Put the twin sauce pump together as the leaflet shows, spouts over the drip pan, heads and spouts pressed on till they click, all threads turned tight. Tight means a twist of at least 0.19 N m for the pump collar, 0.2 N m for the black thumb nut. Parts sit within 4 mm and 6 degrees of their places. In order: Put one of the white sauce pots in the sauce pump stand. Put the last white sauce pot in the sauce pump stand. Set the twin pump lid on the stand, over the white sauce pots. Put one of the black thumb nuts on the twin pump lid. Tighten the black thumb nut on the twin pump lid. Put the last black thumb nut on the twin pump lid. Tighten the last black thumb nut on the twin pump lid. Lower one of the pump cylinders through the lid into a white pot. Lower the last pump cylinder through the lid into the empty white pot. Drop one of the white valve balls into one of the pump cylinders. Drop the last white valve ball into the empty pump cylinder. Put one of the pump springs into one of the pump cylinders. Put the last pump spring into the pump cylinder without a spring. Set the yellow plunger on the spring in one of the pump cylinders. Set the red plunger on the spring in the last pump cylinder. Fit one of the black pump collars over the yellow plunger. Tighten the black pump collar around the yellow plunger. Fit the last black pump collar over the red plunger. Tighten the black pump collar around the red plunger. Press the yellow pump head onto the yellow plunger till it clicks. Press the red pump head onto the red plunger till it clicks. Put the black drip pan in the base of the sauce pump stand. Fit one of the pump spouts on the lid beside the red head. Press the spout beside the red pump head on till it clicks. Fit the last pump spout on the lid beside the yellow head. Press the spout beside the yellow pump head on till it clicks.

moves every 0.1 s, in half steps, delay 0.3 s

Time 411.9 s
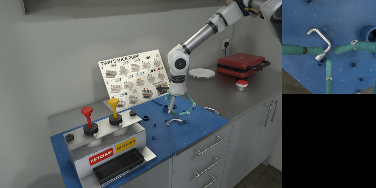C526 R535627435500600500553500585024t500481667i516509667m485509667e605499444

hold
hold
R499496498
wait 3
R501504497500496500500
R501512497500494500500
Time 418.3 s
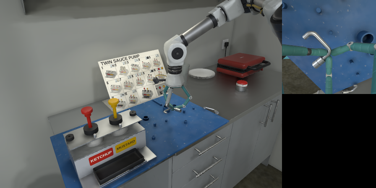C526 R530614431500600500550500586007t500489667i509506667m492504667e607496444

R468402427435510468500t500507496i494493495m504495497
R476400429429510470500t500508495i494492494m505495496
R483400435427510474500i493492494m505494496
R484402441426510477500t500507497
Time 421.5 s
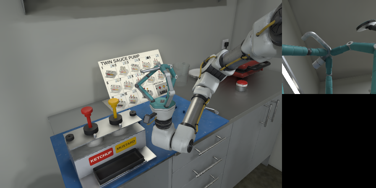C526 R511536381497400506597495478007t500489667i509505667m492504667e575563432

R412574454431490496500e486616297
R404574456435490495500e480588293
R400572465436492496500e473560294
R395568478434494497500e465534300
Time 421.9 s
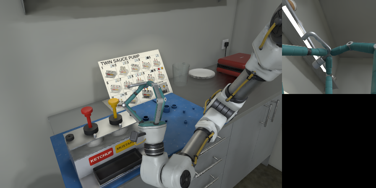C526 R499549378496413550598488487007t500489667i509505667m492504667e574593402

R394562490433494495500e461512309
R393556500431496492500e458492322
R401548507436496487500e454480362
R416536506445494485500
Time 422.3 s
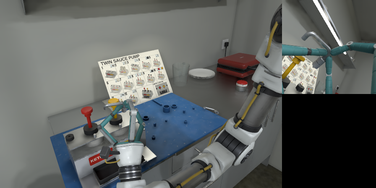C526 R480564375493441580599484497007t500489667i509505667m492504667e568606363

R434524506458492483500
R451514504470494484500
R464510504479496488500
R474512502485496492500t500505497i496495496m501496498
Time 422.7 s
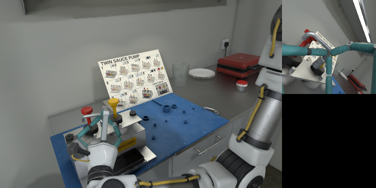C526 R462575377488475596597477506007t500489667i509505667m492504667e559603336

R484514499488498495500
R493512499495498498500t500506497
R499508498t500507497
R502504499
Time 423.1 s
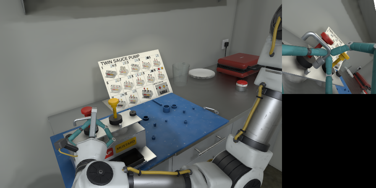C526 R455579378485489598595472512007t500489667i509505667m492504667e554601331

hold
hold
hold
hold
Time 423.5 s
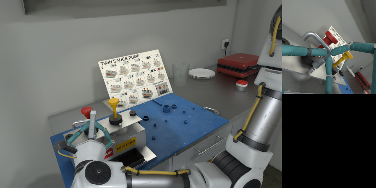C526 R454582378484491598595471513007t500489667i509505667m492504667e554601331

hold
R504496498
hold
hold
R504496498
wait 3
R504500498497500499500
R504502498494500501500
R504504500492500502500
R504506500492500502500
R504506498
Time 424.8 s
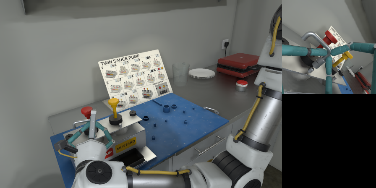C526 R454582378484491598595471513007t500489667i509505667m492504667e554601331

R503506496
R501506497
R501508497
R502498499t500507496i494494495m503494497
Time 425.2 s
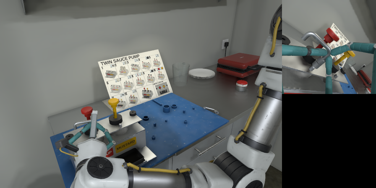C526 R455583378484496599595472514007t500489667i509505667m492504667e555601330

Rt500508496i492493495
R503496496t500507497
Rt500506497i493493495
hold
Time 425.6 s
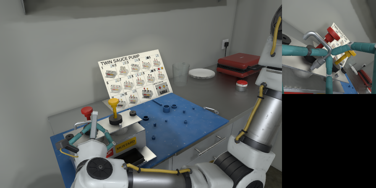C526 R455584379484496599595473514007t500489666i510505667m492505667e555601330

hold
R501496497500500500500t500506498i495494496m502495498
R501494497
R501492497
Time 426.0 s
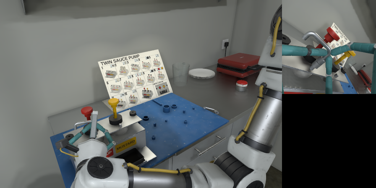C526 R455584378484496599595473514007t500489667i509505667m492504667e555601330

R502492499t500506497
hold
R504494498
hold
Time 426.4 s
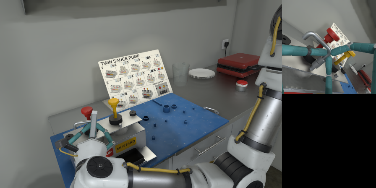C526 R455583378484496599595472514007t500489667i509505667m492504667e555601330

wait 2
R501498497
R501502497499500498500
R501504497499498498500
R501506497
R502506499
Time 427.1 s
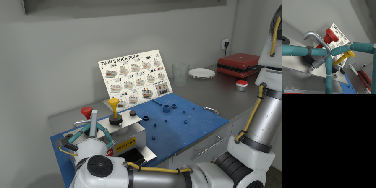C526 R455583378484496599595472514007t500489667i509505667m492504667e555601330

R502508499
R501498497t500508496i494494495m503495497
Ri493493494m503494497
hold
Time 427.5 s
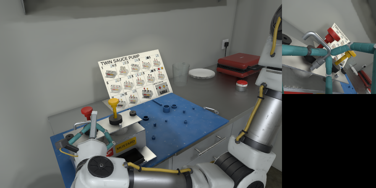C526 R454584378483497599595472515007t500489667i509505667m492504667e555601330

Rt500506497
hold
hold
R504496498i495494496m501495498
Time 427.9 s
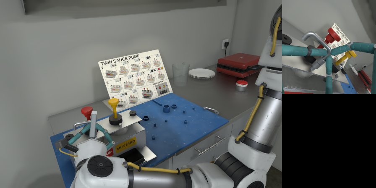C526 R454584378483497599595472515007t500489667i509505667m492504667e555601329

R504492498t500505498i495495496
Rm501496498
R503490496t500506497
hold
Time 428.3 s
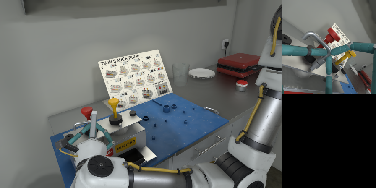C526 R454584378483497599595472515007t500489667i509505667m492504667e555601329

hold
hold
R502498499
R502500499
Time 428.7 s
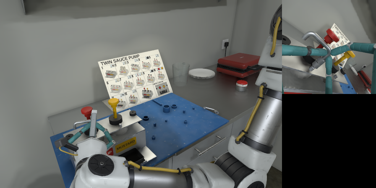C526 R454583378483497599595472515007t500489667i509505667m492504667e555601329

R504504498
R504506498
R504506498
R504506498
R504508498
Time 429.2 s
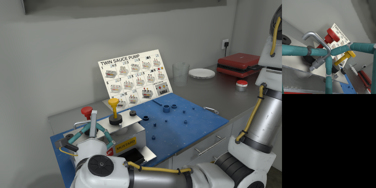C526 R454583378483497599595472515007t500489667i509505667m492504667e555601329

R501496497t500508496i494493494m503494497
R501496497i493493494
Rt500507497
Rt500506497
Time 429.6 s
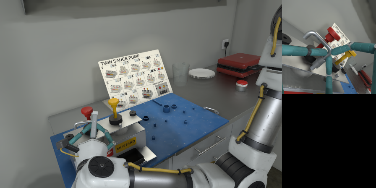C526 R455584379483497599595472515008t500489667i510506668m492504667e555601329

hold
hold
R503496496
R504494498m502495498
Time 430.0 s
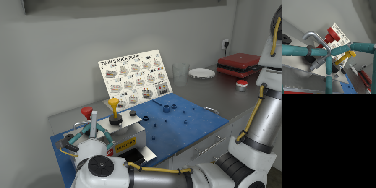C526 R454584378483497599595472515007t500489667i509505667m492504667e555601329

R504492498t500505498i495495496m501496498
R502492499
R501492497t500506497
Rt500507497
hold
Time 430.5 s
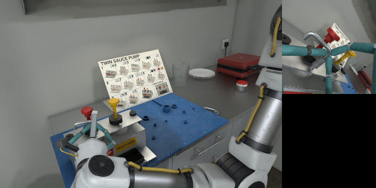C526 R455583378483497599595472515007t500489667i509505667m492504667e555601329

hold
R504498498
R502500499500496500500
R503502501500494500500
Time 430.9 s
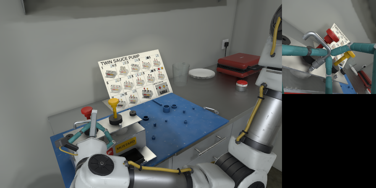C526 R454583378483497599595472515007t500489667i509505667m492504667e555601329

R503504501500494500500
R502506499
R502506499
R503508496
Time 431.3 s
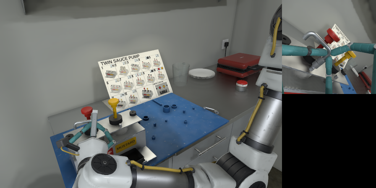C526 R454583379481497598594472517007t500489667i509505667m491504667e556601330

R503496496i494493495m503494497
hold
hold
Rt500506497
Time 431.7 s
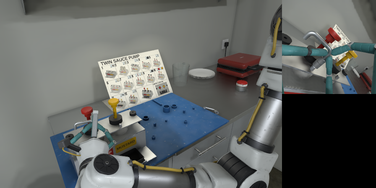C526 R454584379480497598594472518007t500490667i510506667m492505667e557602330

hold
hold
R504496498t500505498i495494496m502495498
R504494498
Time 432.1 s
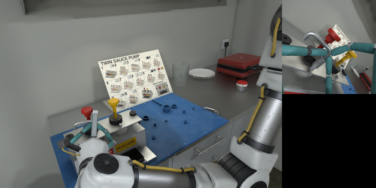C526 R454584379480497598594472518007t500489667i509505667m492504667e557602330

R502492499
R502492499t500506497
hold
hold
R503496496
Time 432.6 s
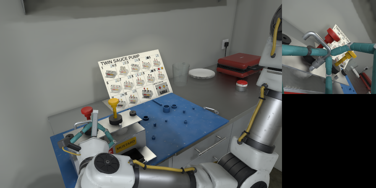C526 R454583379480497598594472518007t500489667i509505667m491504667e557602330

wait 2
R503498496500496500500
R502500495499492503500
R504502494499492503500
R502504495499494503500
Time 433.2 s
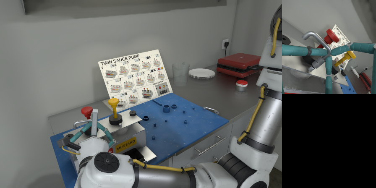C526 R454583379480497598594472518007t500489667i509505667m491504667e557602330

R503506496
R501508497
R501508497
R502508499
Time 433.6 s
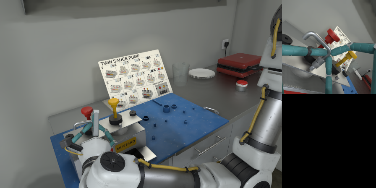C526 R454583378476497597594473523007t500489667i509505667m491504667e559603330

R504506498
R504502498
hold
hold
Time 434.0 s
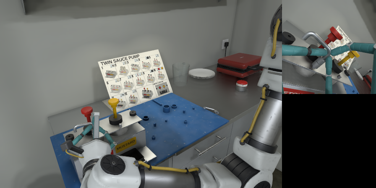C526 R454585378475497597593473523007t500489667i509505667m492504667e560603331

Rt500503499i498497498m501498499
Rt500499500i499500500m501500500
Ri501500500m499500500
Rt500499500i502501500m498501500
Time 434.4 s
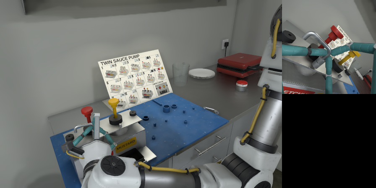C526 R454586378475498597593473523007t500489667i509505667m492504667e560603331

Rt500498500i502501500m497501500
Rt500497500i503501500m497501500
Rt500494500i505503500m495503500
Rt500496500
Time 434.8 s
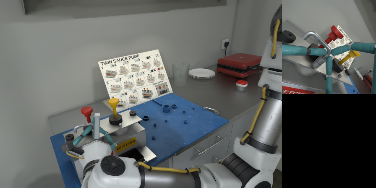C526 R454586378475498597593473523011t500487667i510506667m490506667e560603331

hold
hold
Rt500501500
R503498496
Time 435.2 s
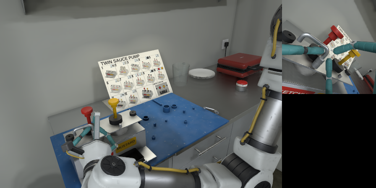C526 R454586378475498597593473523022t500481668i515509667m485508667e560603331

R504498494
R504496489
R505496484
R508496476
R509496469
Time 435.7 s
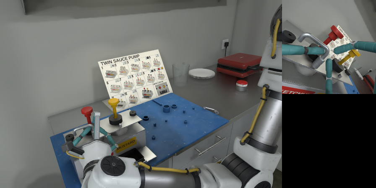C526 R454586378475497597593473523022t500482667i516509667m485509667e560603331

R512494465
R509492469509492500500
R507488474521480503500
R506484481537466506500e555528575
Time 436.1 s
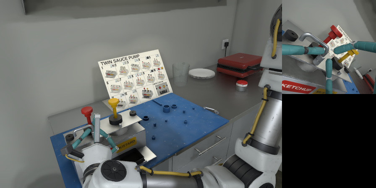C526 R455586374475498597593473523022t500482667i516509667m485509667e561602328

R505480484545458509500e566530606
R502478481548450507500
R499474476548446507500
R498470474547444505500
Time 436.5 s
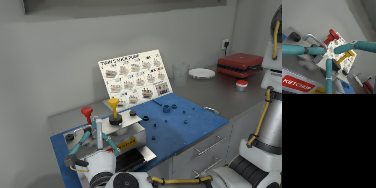C526 R455583369465486593591471530022t500482667i516509667m485509667e567605333

R494460474545442505500
R488448479546440502500
R482436487545440500500e521458677
R476424496548442498500
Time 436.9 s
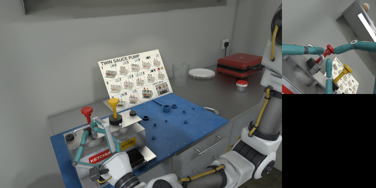C526 R453577364439460569579463548022t500482667i516509667m485509667e579608356

R469414504549444496500
R463410512551446490500
R462412514554450487500
R465420515556454483500e474350672
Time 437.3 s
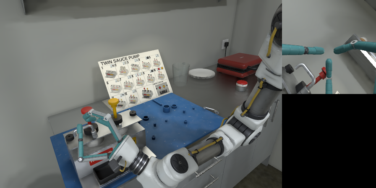C526 R448566359421446529558447562022t500482667i516509667m485509667e584602386

R467432514556456479500
R470446515557458476500
R475458517556460474500
R481470516553464476500e485348577
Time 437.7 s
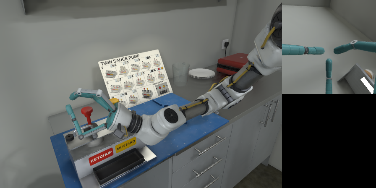C526 R441551359415450484534424555022t500482667i516509667m485509667e581581418

R489480514544470480500e486374552
R494488510536474482500
R499490507532478484500
R504490507531480487500
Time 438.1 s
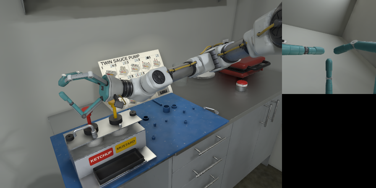C526 R436545360417475449510405531022t500482667i516509667m485509667e577551438

R508494512528480488500
R512496510526480489500
R513500507525480488500
R513502507529478486500
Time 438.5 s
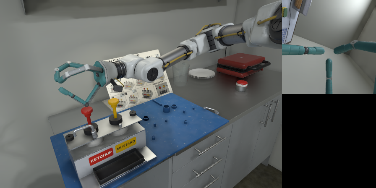C526 R435545362425497434496401509022t500482667i516509667m485509667e573531444

R514506511535476485500
R514512515540474482500
R516520519547476477500
R515528521555476471500
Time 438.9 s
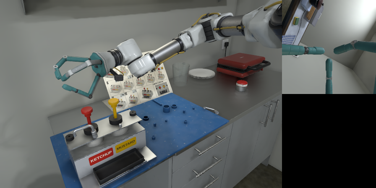C526 R436545364433513427489401492022t500482667i516509667m485509667e570522445

R516536523562480467500
R513544522566484463500
R516548514565490461500
R518552504566494458500
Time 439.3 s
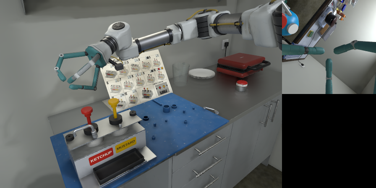C526 R440550367448542425480409463022t500482667i516509667m485509667e564519444

R522554496564496459500
R526554489564498459500
R530550483565498461500
R531542482566498463500
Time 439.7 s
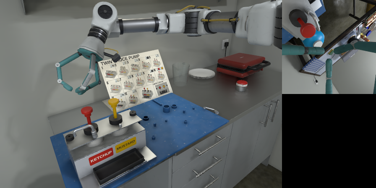C526 R444562372468578446465437430022t500482667i516509667m485509667e551516440

R528536484557498471500
R522534487539500480500
R515532495521500489500
R511530499
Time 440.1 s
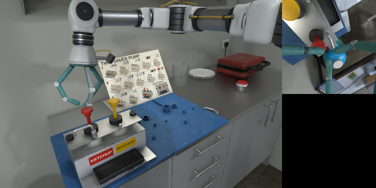C526 R450573373491598481456479413022t500482667i516509667m485509667e533511430

R506524499
R503518496
hold
R503502496
